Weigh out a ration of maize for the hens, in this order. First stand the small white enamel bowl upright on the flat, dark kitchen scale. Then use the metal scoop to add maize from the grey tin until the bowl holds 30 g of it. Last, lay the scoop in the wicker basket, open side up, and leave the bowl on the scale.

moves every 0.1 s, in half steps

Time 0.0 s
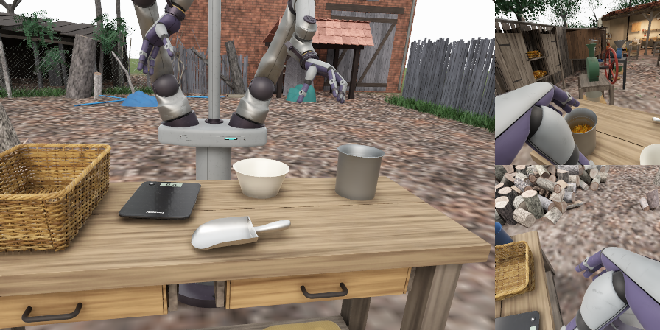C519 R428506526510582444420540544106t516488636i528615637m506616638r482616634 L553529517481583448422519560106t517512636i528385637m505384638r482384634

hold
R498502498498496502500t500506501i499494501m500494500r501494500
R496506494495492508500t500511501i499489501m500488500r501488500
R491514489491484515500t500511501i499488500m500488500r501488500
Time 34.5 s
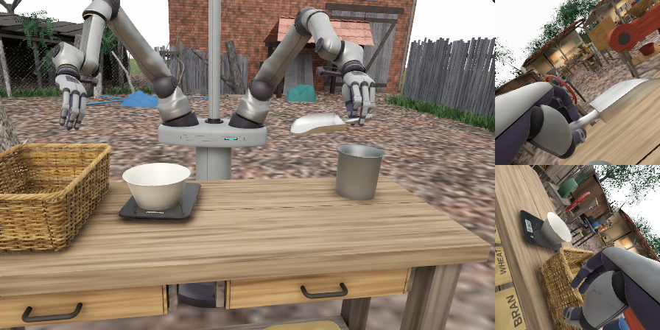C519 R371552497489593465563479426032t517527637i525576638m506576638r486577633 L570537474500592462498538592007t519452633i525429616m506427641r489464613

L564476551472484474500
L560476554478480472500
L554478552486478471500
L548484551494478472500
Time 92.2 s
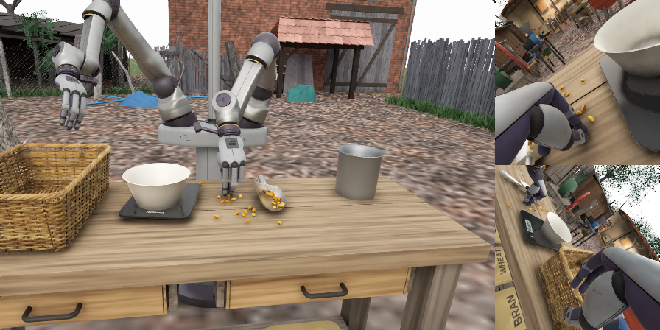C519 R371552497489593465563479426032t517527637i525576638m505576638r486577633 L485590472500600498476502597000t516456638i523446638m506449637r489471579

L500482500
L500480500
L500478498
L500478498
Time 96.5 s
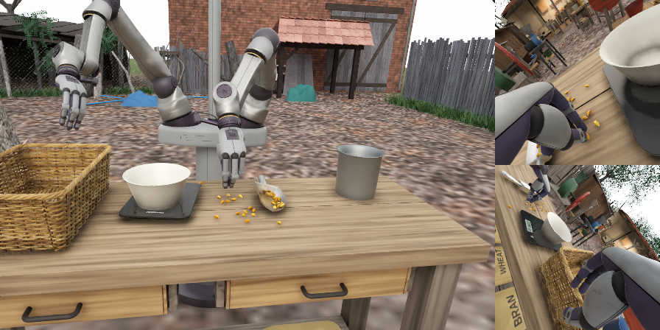C519 R371552497489593465563479426032t517527637i525576638m506576638r486577633 L485584472500600498476502597000t517455637i523442638m506444638r489470584

Lt500497499
Lt503501500i500499500m500499500r500499502
hold
Lt502505501i500499500m500499500
Lt502506501i500499500m500499500r500499502
Lt501506501i500499500m500499500r500499502
Lt501506501m500499500r500499502
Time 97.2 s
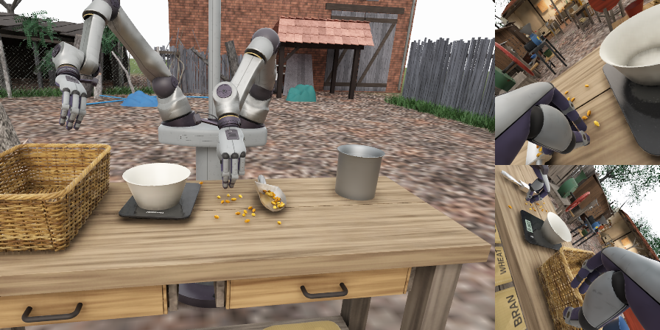C519 R371552497489593465563479426032t517527637i525576638m505576638r486577633 L485584472500600498476502597002t519460638i523440638m505443638r489469587

Lt501506501m500499500r500499502
Lt501506501m500499500r500499502
Lt501506501m500499500r500499502
Lt501506501m500499500r500499502
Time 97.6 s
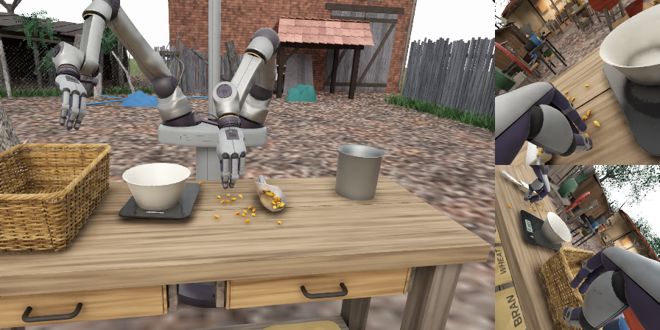C519 R371552497489593465563479426032t517527637i525576638m506576638r486577633 L485584472500600498476502597009t520467639i523440638m505442638r489467589

Lt501506501m500499500r500499502
Lt501506501m500499500r500499502
Lt501506501m500499500r500499502
Lt501506500m500499500r500499502
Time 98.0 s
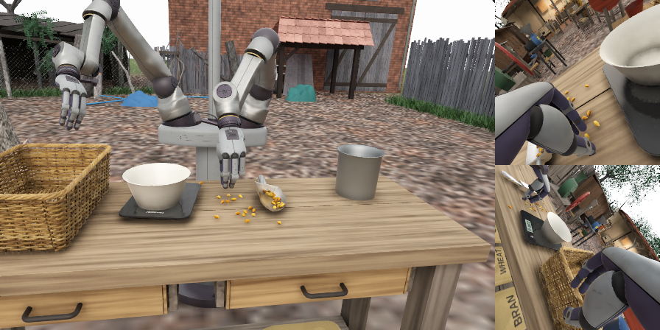C519 R371552497489593465563479426032t517527637i525576638m505576638r486577633 L485584472500600498476502597019t521475641i523440638m505441638r489466592

Lt501506500m500499500r500499502
Lt501506500m500499500r500499502
Lt500506500m500499500r500499502
Lt501506500m500499500r500499502
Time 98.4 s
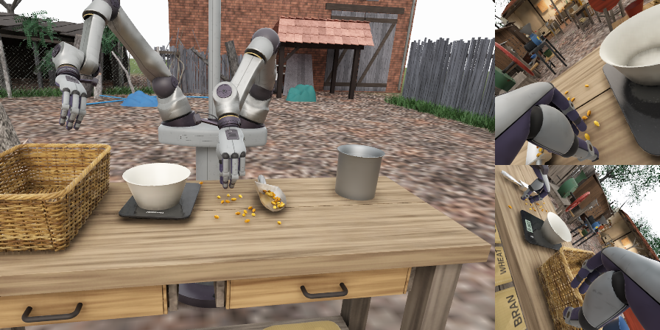C519 R371552497489593465563479426032t517527637i525576638m505576638r486577633 L485584472500600498476502597026t522482641i523440638m506440638r489465594

Lt501506500m500499500r500499502
Lt501506500m500499500r500499502
Lt502506499m500499500r500499502
Lt503506499m500499500r500499502
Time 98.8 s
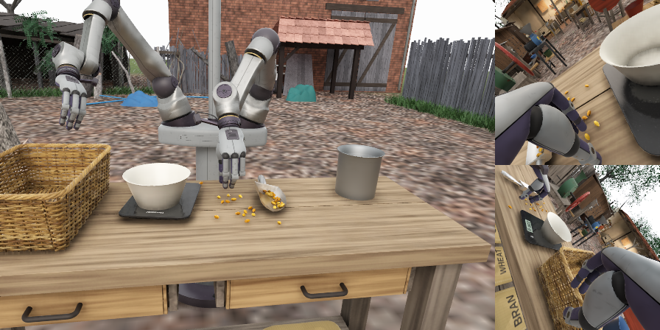C519 R371552497489593465563479426032t517527637i525576638m506576638r486577633 L485584472500600498476502597034t523490641i523440638m506438638r489464596

Lt501506499m500499500r500499502
Lt500506499m500499500r500499502
Lt500506499m500499500r500499502
Lt500506499m500499500r500499502
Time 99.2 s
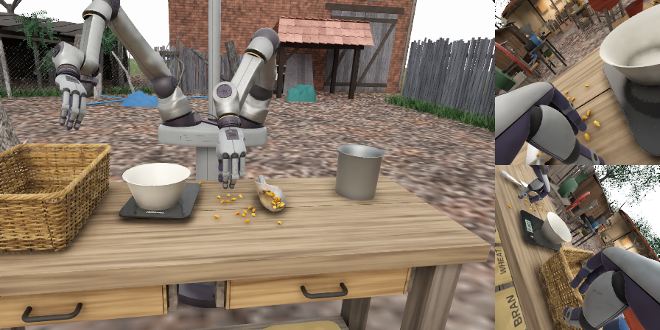C519 R371552497489593465563479426032t517527637i525576638m505576638r486577633 L485584472500600498476502597042t525498639i523440638m506437638r489463599

Lt500506499m500499500r500499502
Lt500506499m500499500r500499502
Lt501506499m500499500r500499502
Lt502506498m500499500r500499502
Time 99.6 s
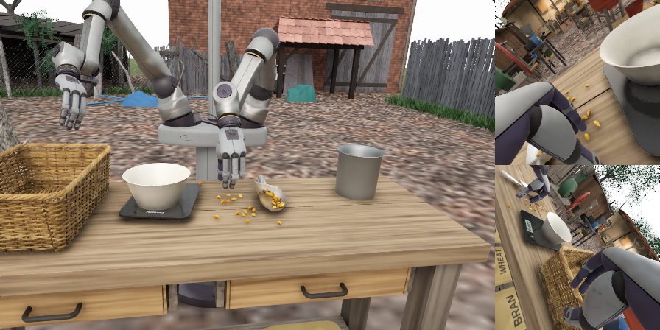C519 R371552497489593465563479426032t517527637i525576638m506576638r486577633 L485584472500600498476502597051t525505638i523440638m505436638r489461601

Lt503506498m500499500r500499502
Lt502506498r500499502
Lt500506498r500499502
Lt500506498r500499502
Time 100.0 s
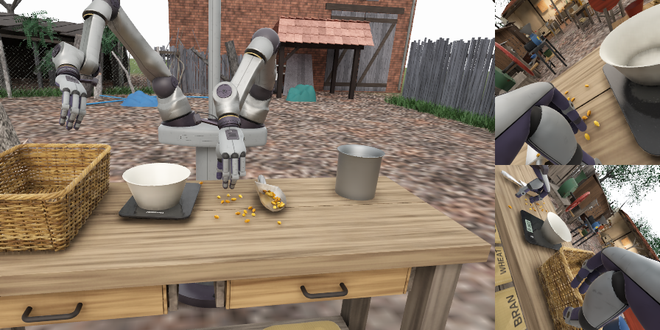C519 R371552497489593465563479426032t517527637i525576638m505576638r486577633 L485584472500600498476502597057t528511636i523440638m506435638r489460604

Lt500505498r500499502
Lr500498502
Lt501502499
Lt501501500r500498502
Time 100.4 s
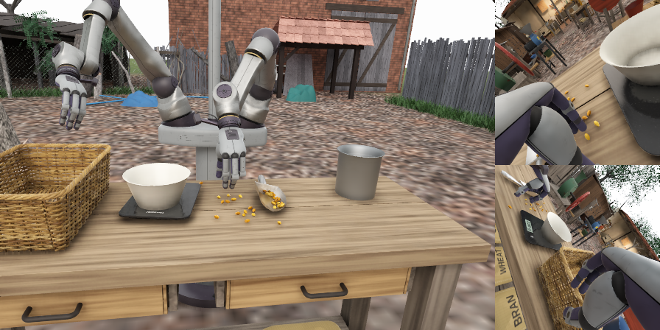C519 R371552497489593465563479426032t517527637i525576638m505576638r486577633 L485584472500600498476502597063t528517634i523440638m505435638r489458606

Lt501500500
Lt501501500
Lt501502499r500500501
Lr500500501
L502494498498500500500t514509494r500498505
L506482494494502500500t512508495r500498505
L515470483488504501500t512506496r500498505
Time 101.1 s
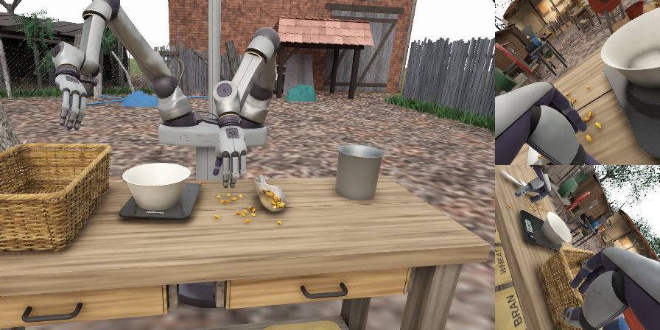C519 R371552497489593465563479426032t517527637i525576638m505576638r486577633 L486582471500600496477504597071t540525629i523440638m505435638r488456612

L526464470482506503500t512502497r500498505
L537466459478508504500t514500496r500498505
L548472446474508504500t515502494r500498505
L553484438474508504500t513502494r500497505
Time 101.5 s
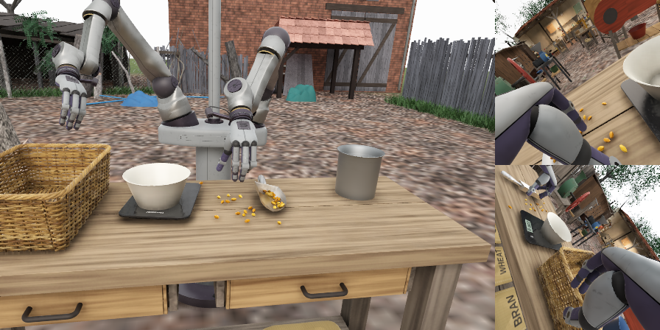C519 R371552497489593465563479426032t517527637i525576638m505576638r486577633 L492575463498598482481517597071t554525626i523440638m505435638r488454618

L559500431476510504500t510501496r500497505
L561512427480508504500t510500496r500496505
L560524423486506503500t512499495r500496504
L552526424492504501500t514499492r500496504
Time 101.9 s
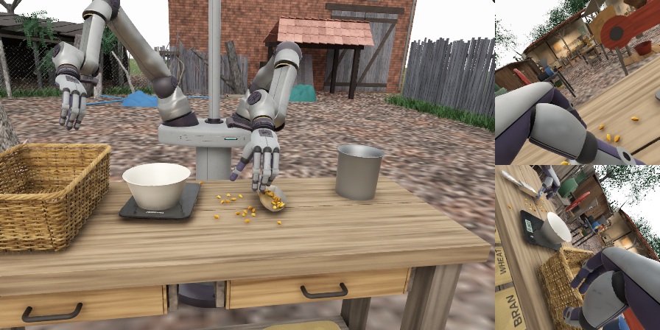C519 R371552497489593465563479426032t517527637i525576638m506576638r486577633 L505575447495594467486532594070t569524621i523440638m506435638r488449624

L543524431494504500500t515500491r500497504
L530518446t515500490r500497504
L519512462t514499490r500497504
L506504477498500500500t514500488r500496504
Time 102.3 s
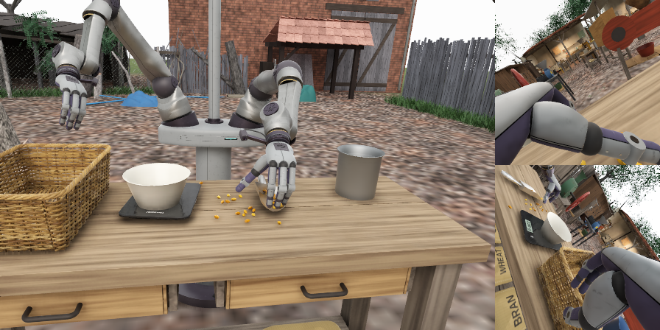C519 R371552497489593465563479426032t517527637i525576638m505576638r486577633 L513580433493593465488534593063t591517610i523440638m505435638r488444630

L503502490t512501487r500496504
Lt512500487r500497502
Lt510499489r500498501
Lt508497492
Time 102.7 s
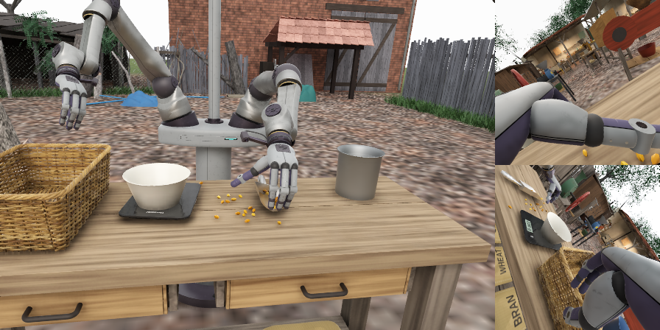C519 R371552497489593465563479426032t517527637i525576638m505576638r486577633 L514580432493593464488535593062t607516595i523440638m506435638r487440633

Lt509496489
Lt510496487
Lt509496488
Lt507496489
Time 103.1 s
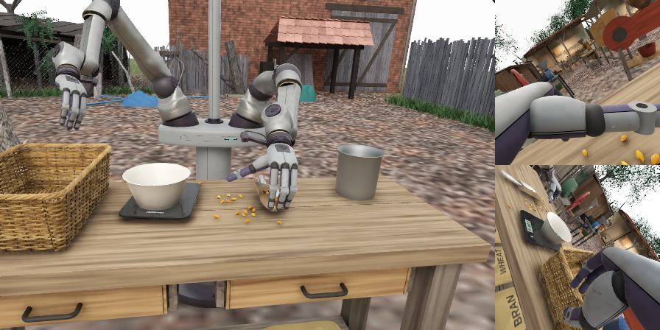C519 R371552497489593465563479426032t517527637i525576638m506576638r486577633 L514580432494593464488535593053t619507582i523440638m506435638r487440634

Lt508497485
Lt508496484
Lt507495485
Lt506496484
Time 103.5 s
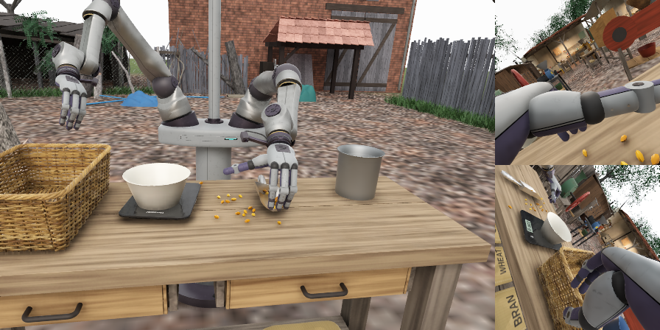C519 R371552497489593465563479426032t517527637i525576638m505576638r486577633 L514580432494593464488535593045t629499564i523440638m505435638r487440634

Lt505495483
Lt504493484
Lt503493486
hold
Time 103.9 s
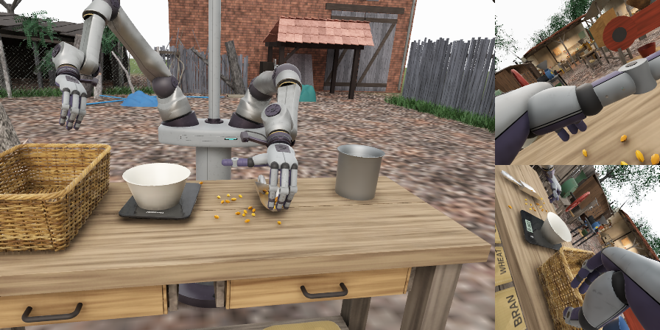C519 R371552497489593465563479426032t517527637i525576638m505576638r486577633 L514580432493593464488535593039t634493546i523440638m505435638r487440634

Lt501498496
hold
hold
hold
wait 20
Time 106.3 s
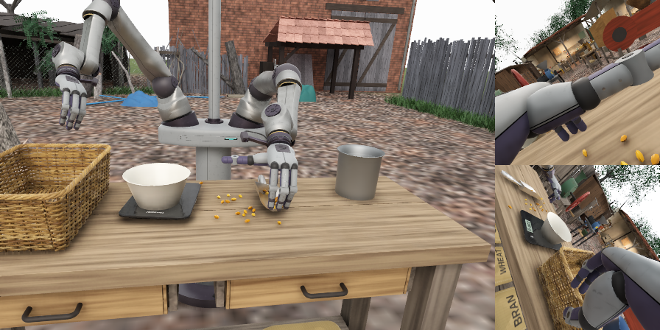C519 R371552497489593465563479426032t517527637i525576638m506576638r486577633 L514580432494593464488535593036t636490539i523440638m505435638r487440634

hold
hold
L502508496500502502500
L505514492
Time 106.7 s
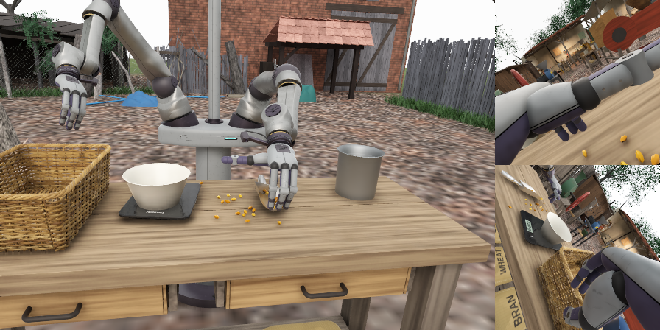C519 R371552497489593465563479426032t517527637i525576638m506576638r486577633 L514581432493593464489535593036t636490539i523440638m506435638r487440634

L511522487502500504500
L511526485504502506500
L509530487
L505528492
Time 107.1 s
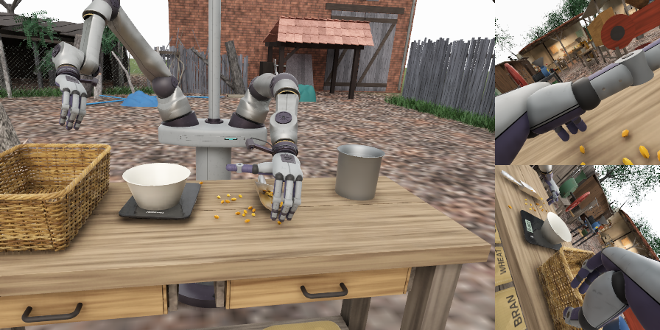C519 R371552497489593465563479426032t517527637i525576638m506576638r486577633 L516587429489594467489532594036t636490539i523440638m506435638r487440634

L502524498
L500520504
L499512510
L499508516
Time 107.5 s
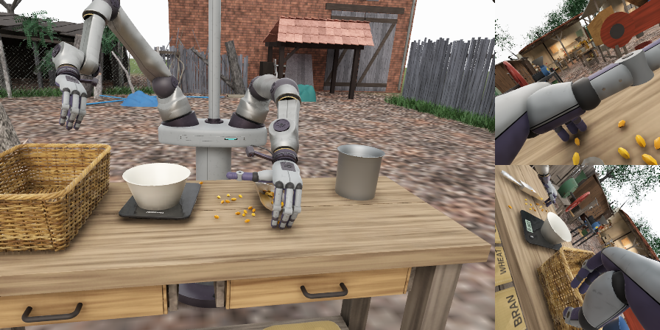C519 R371552497489593465563479426032t517527637i525576638m506576638r486577633 L516591430490594466489533594036t636490539i523440638m506435638r487440634

L500504522
L500504526
L498504524
L497504518502500502500m500502499
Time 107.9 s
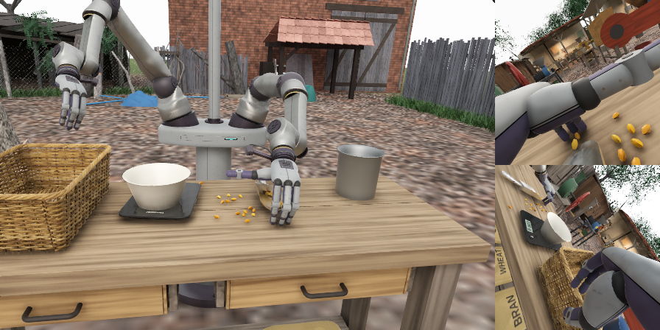C519 R371552497489593465563479426032t517527637i525576638m506576638r486577633 L516591435490593465488533594037t636490539i523440638m505433638r487440634

L499504510m500503499
Lm500505499
hold
Lm500505499
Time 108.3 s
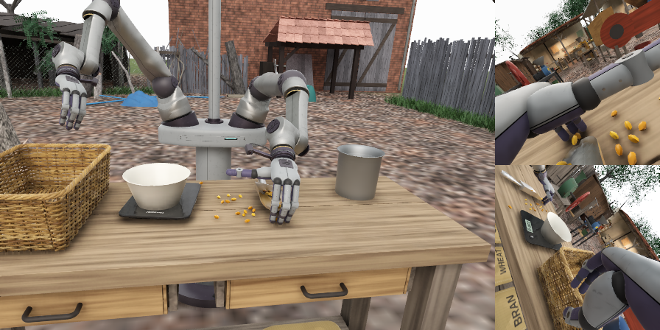C519 R371552497489593465563479426032t517527637i525576638m506576638r486577633 L516591436490593466488533594036t636490539i523440638m505435638r487439634

Lm500504499
Lm500503499
Lm500501499
Lm500500499
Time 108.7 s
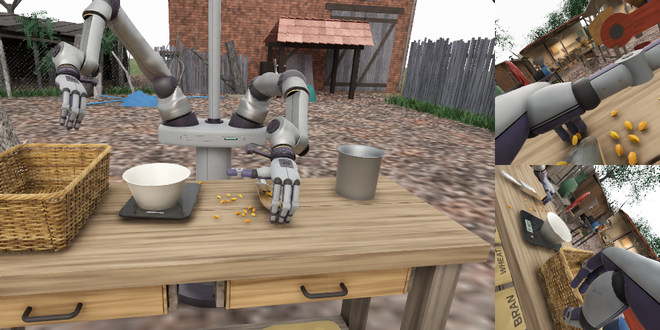C519 R371552497489593465563479426032t517527637i525576638m506576638r486577633 L516591436490593466488533594036t636490539i523440638m506436638r487439634

Lm500499499
Lm500498500
hold
Lm500499501r500501500
Lm500500501
